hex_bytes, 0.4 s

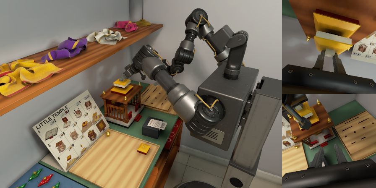R 109 575 1114, -49 77 41, 64 0 77, 34. L -129 570 1177, -67 67 32, -43 1 -90, 25. Base. Camera 884, 0 51 86, 100 0 0

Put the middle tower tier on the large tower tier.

800800800800800800B1082F7F4852800800800FFF800800800
